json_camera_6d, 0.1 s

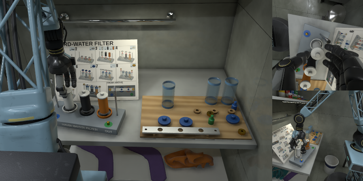R -310 -11 1112, 2 79 62, -5 -62 79, 50, tips 0 -37 176, 30 30 177, 0 36 179, -30 30 177. Base. Camera 780, -3 -81 -58
{"arm": {"position": [-0.310, -0.011, 1.112], "rotation": [-0.999, 0.047, -0.022, -0.046, -0.617, 0.786], "gripper": 0.050, "thumb": [0.000, -0.037, 0.176], "index": [0.030, 0.030, 0.177], "middle": [0.000, 0.036, 0.179], "ring": [-0.030, 0.030, 0.177]}, "base": [0.000, 0.000, 0.000]}

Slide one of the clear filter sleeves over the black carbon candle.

{"arm": {"position": [-0.302, -0.034, 1.097], "rotation": [-0.999, 0.047, -0.022, -0.046, -0.617, 0.785], "gripper": 0.067, "thumb": [0.000, -0.047, 0.176], "index": [0.030, 0.044, 0.178], "middle": [0.000, 0.045, 0.178], "ring": [-0.030, 0.044, 0.178]}, "base": [0.000, 0.000, 0.000]}
